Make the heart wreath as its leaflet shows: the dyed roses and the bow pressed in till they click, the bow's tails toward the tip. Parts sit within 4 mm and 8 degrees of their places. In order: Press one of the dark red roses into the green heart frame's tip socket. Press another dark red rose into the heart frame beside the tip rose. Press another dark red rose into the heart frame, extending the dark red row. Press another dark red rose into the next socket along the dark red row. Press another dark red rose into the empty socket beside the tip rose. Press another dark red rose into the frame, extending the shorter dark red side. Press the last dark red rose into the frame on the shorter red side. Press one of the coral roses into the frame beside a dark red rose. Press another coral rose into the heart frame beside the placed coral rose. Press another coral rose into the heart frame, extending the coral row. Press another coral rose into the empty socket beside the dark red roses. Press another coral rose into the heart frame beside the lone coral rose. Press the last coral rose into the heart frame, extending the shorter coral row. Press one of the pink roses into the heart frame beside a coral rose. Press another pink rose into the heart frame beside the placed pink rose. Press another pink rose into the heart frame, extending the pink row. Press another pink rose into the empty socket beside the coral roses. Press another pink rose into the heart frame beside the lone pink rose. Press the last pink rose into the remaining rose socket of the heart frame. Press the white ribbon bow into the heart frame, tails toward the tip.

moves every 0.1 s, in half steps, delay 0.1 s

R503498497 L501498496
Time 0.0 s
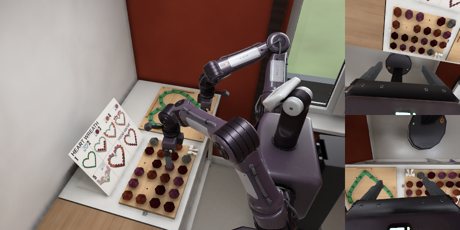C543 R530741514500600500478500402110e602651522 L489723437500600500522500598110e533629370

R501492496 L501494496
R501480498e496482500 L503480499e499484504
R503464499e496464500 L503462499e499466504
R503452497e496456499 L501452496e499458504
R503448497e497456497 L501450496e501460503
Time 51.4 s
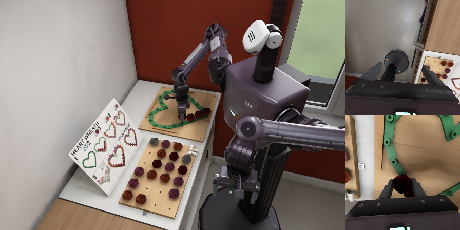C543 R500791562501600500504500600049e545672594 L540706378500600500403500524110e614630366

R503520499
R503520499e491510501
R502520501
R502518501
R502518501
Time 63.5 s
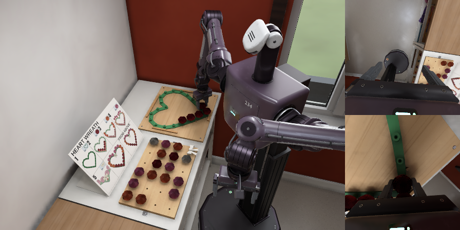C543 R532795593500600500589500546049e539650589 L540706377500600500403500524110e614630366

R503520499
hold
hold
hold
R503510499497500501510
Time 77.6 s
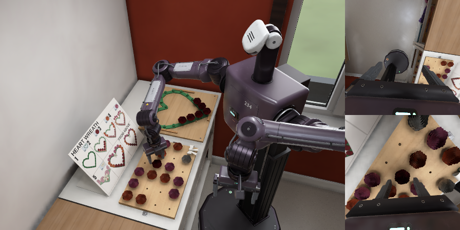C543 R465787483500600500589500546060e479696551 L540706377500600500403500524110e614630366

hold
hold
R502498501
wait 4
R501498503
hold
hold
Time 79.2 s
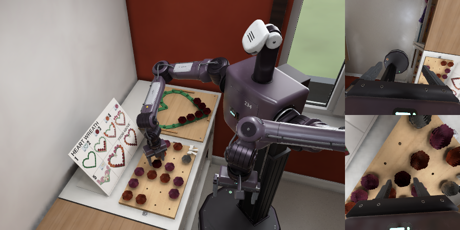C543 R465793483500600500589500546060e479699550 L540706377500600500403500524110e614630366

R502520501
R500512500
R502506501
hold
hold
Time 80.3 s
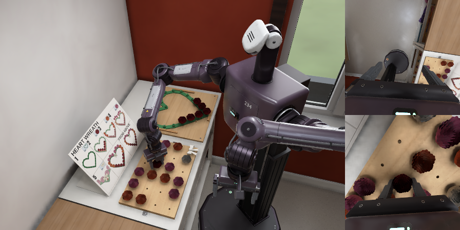C543 R465798483500600500589500546049e479700549 L540706377500600500403500524110e614630366

R502496501
R502484501
R501466503
R503438508
R508420518e499454525
R521434551e514450548
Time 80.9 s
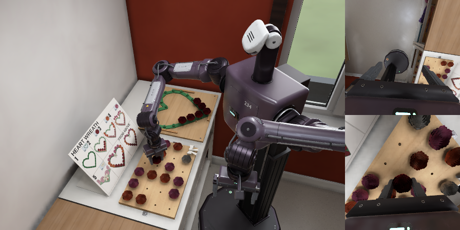C543 R466785484500600500589500546049e479694553 L540706377500600500403500524110e614630366

R534460584e538462575
R541482599
R541496604
R541500604
R540500601
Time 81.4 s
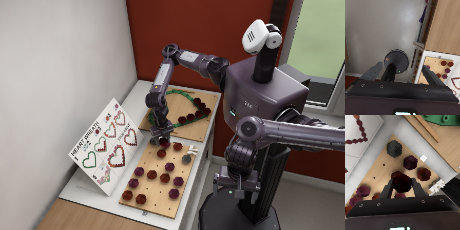C543 R476780511500600500589500546049e495684576 L540706378500600500403500524110e614630366

R541500599
R543498600
R542498602
R540498601
R541498599
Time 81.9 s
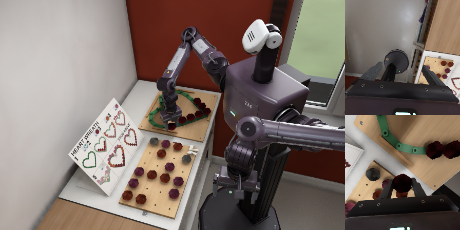C543 R487780539500600500589500546049e521669590 L540706378500600500403500524110e614630366

R541500599e590450516
R540500601
R540498601
R543498600
R541500599e555468491
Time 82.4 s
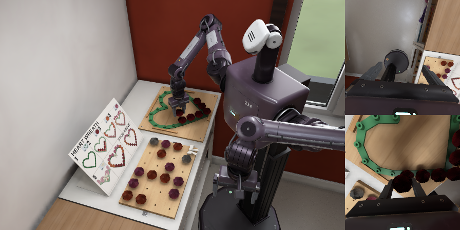C543 R498780567500600500589500546049e543656591 L540706378500600500403500524110e614630366

R540500601e549474491
R540500601e536478490
R542500602e530480490
R543498600e523488492
R543498600e517492496
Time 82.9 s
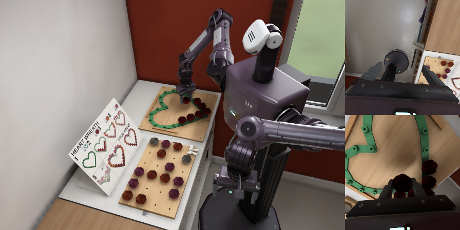C543 R509781595500600500589500546049e553650588 L540706378500600500403500524110e614630366

R542500598
R534500584
R527500564
R519498540
R509498521
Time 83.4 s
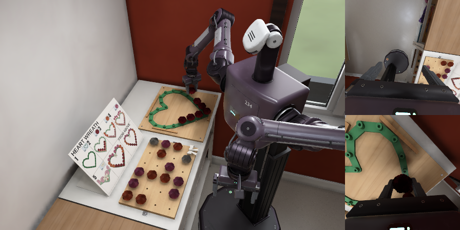C543 R517781616500600500589500546049e553650588 L540706378500600500403500524110e614630366

R507498509
R505498504
hold
hold
hold
hold
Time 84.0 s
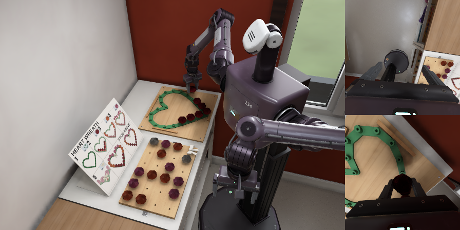C543 R517781617500600500589500546049e553650589 L540706378500600500403500524110e614630366

hold
R503498497
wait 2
R503498499
hold
R503502499
R503514499
R501528498
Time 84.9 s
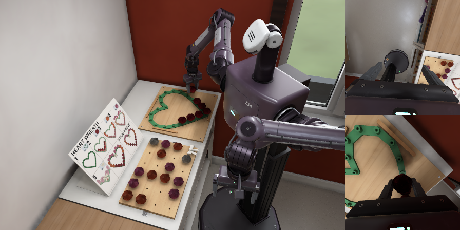C543 R518781617500600500589500546049e553651589 L540706378500600500403500524110e614630366

R501540498
R502546501e489536513
R503538499
R503526499
R503520499
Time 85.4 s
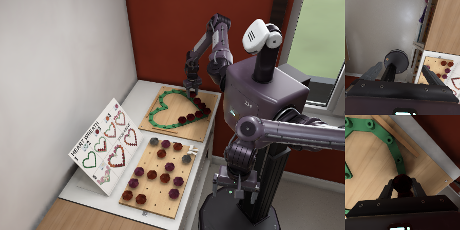C543 R517792617500600500589500546049e549659592 L539706378500600500403500524110e614630366

R503518499
R500518500
R502518501
R502520501
hold
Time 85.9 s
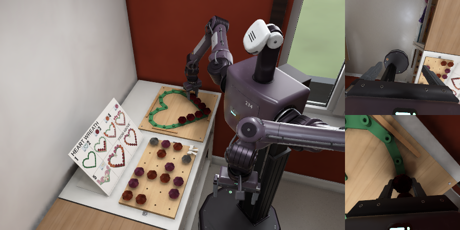C543 R518795617500600501589499546049e548661592 L540706377500600501403500524110e614630366

hold
hold
R500510500499500502510
R500500500500500500511
R500498500
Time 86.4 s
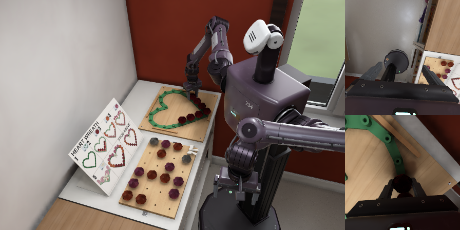C543 R518795617500600501589499546049e548660592 L540706377500600500403500524110e614630366

R501498498499500502500
R503498499
hold
hold
R503496499
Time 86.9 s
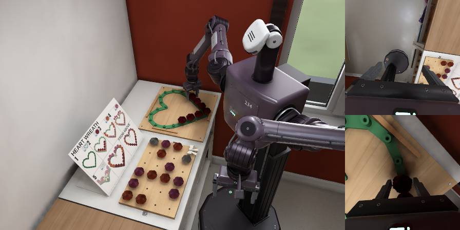C543 R517795617500600500589500546060e548660592 L540706378500600500403500524110e614630366

R503484499
R503468497
R500446489e522464487
R494432476e531454482
R485448445
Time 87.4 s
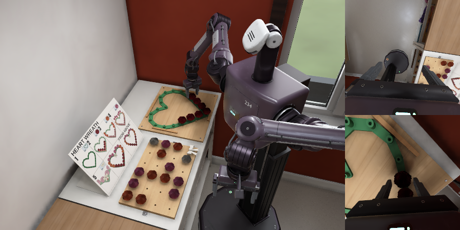C543 R517786615500600501589500546060e553652589 L540706378500600500403500524110e614630366

R476476413
R470494400
R470498400
R472500401e492510505
R474500400
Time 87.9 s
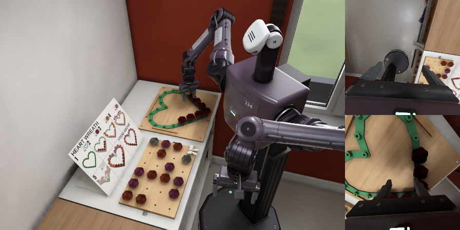C543 R509781591500600501589499546060e552650589 L539706377500600500403500524110e614630366

R473500397
R472500399
R472500399
R472500399e450538513
R474500400
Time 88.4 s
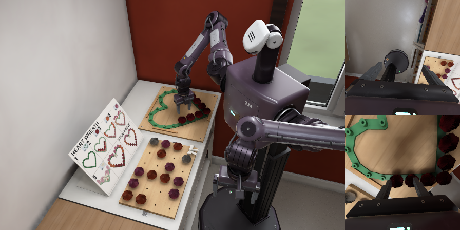C543 R501781563500600501589500546060e541658592 L540706377500600500403500524110e614630366

R474500400
R475500398
R475502398
R477502399
R477502399
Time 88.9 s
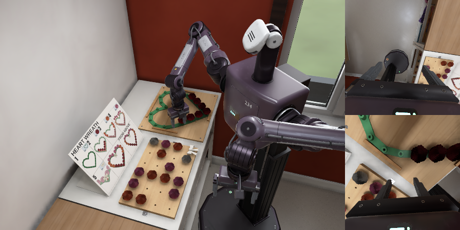C543 R493782535500600500589500546060e517672589 L540706377500600500403500524110e614630366

R477502399
R477504399
R479504400
R479504400
R479504398e422542414
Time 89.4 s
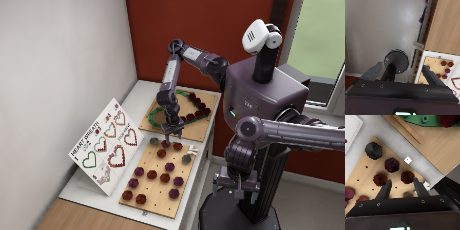C543 R486783507500600500589500546060e491688572 L540706377500600500403500524110e614630366

R481506398e430534409
R479506398e439528403
R481508398e445514397
R481508398e450496395
R482508403e459486394
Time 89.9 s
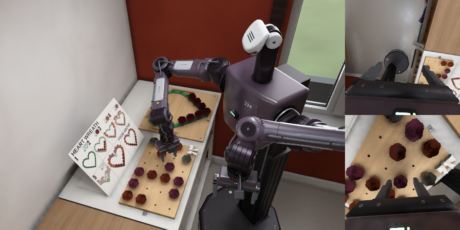C543 R480785478500600500589500546060e475693544 L540706377500600500403500524110e614630366

R485508421e473486415
R490504443e486494437
R494502466
R498502484
R500500494
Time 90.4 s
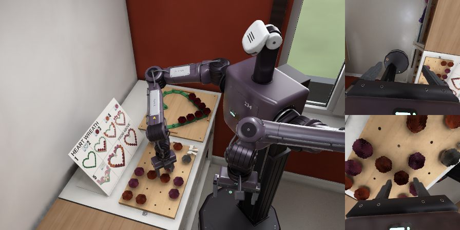C543 R477787461500600501589500546060e471691528 L540706377500600500403500524110e614630366

hold
R500500500
hold
R502498501
hold
hold
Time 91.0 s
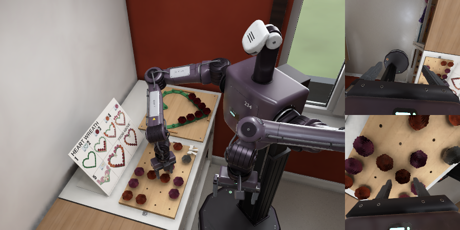C543 R476787460500600500589500546060e471692528 L540706377500600500403500524110e614630366

hold
R500500504
hold
hold
R501498503
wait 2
R502512501
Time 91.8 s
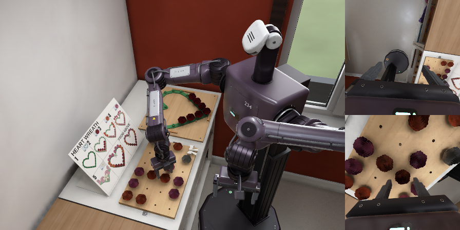C543 R476787460500600500589500546060e471692528 L540706377500600500403500524110e614630366

R502526501
R501536503
R501536503
R502530501
R502522501
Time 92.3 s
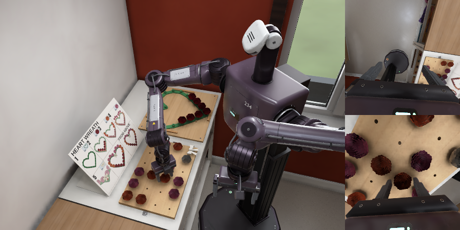C543 R476796460500600501589500546060e471696527 L540706377500600500403500524110e614630366

R501512503
R501504503
hold
R502500501500500500475
hold
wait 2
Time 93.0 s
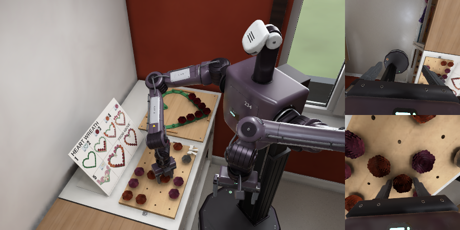C543 R476798460500600501589500546060e472697526 L540706377500600500403500524110e614630366

hold
hold
hold
hold
R501496503
R501484503
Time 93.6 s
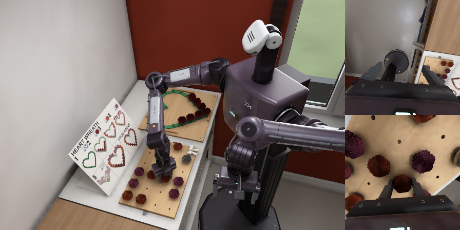C543 R476798460500600501589500546049e472697527 L540706377500600500403500524110e614630366

R501468503
R500442504
R503424514e492450521
R511434549e498444544
R518458582500500500500e510458579
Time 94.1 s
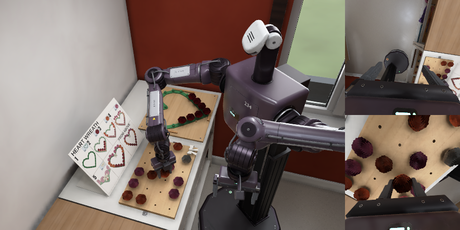C543 R477784463500600500589500546049e471687533 L540706377500600500403500524110e614630366

R521480600
R522492605
R522498605
R521500602
R521500602
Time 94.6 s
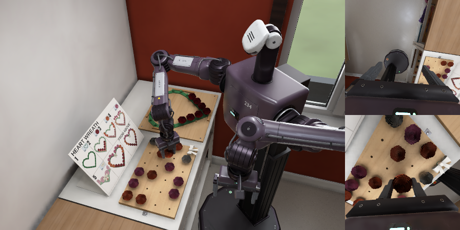C543 R482780491500600500589500546049e482683562 L540706378500600500403500524110e614630366

R522500603
R522500603
R522500603
R522500603
R522500603
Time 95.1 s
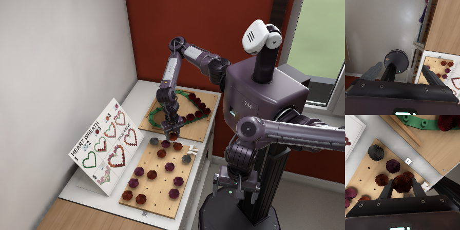C543 R488780519500600500589500546049e509679586 L540706378500600500403500524110e614630366

R521498602
R522498603
R521498600e605474521
R521500600e596476511
R521500600e587476503
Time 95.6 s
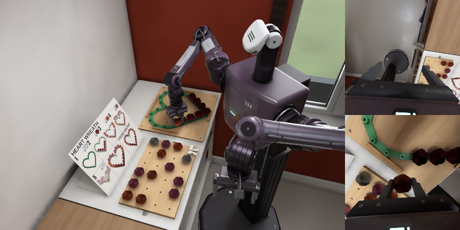C543 R493780548500600500589500546049e540672594 L540706378500600500403500524110e614629366

R522500603e574474496
R522498603e563476492
R521498602e555484491
R521498600
R523500601
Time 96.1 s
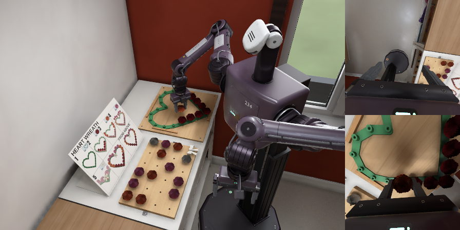C543 R499780577500600500589500546049e557666592 L540706377500600500403500524110e614630366

R522500603
R521500602e512492496
R523500601e507500498
R523498601
R521498600
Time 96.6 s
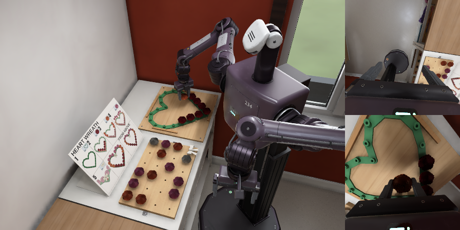C543 R505781605500600500589500546049e560663591 L540706378500600500403500524110e614630366

R521500596
R518498580
R516498560
R509498538
R505498519
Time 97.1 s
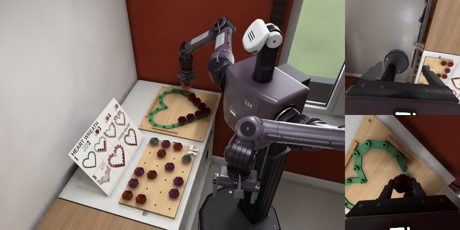C543 R509781627500600500589500546049e556664592 L540706378500600500403500524110e614630366

R505498508
hold
hold
hold
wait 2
R503498497
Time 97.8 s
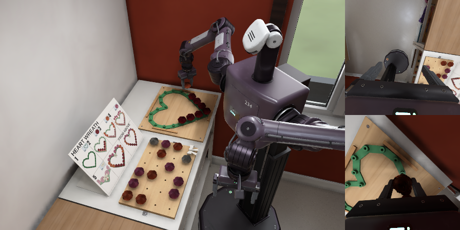C543 R510781629500600500589500546049e555664592 L540706378500600500403500524110e614630366

hold
R503498499
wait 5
R501514498e501516503
R500530500
R500540500
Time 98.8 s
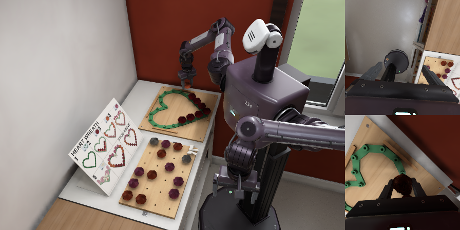C543 R509783629500600500589500546049e555667593 L540706377500600500403500524110e614630366

R500544500
R502536501
R503526499
R503520499
R503520499
